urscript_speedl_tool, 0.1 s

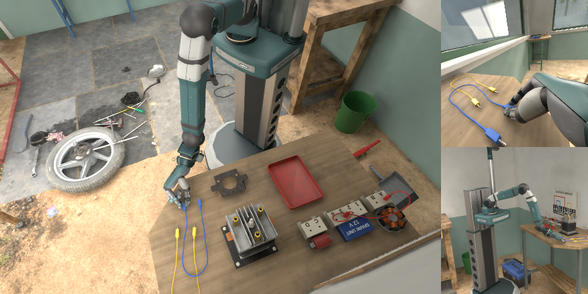R -171 799 320, 28 67 -69, -93 0 -37, 1, tips 17 33 125, 16 55 126, 6 44 72. Base. Camera 1631, -4 82 57, 100 5 0

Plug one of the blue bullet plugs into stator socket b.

speedl(in_tool([0.000, 0.000, 0.000, 0.00, 0.00, 0.00]), a=5)
rq_move(255)
set_thumb([0.000, 0.000, 0.000])
set_index([0.000, 0.000, 0.000])
set_middle([0.000, 0.000, 0.000])
set_base([0.000, 0.000, 0.00])
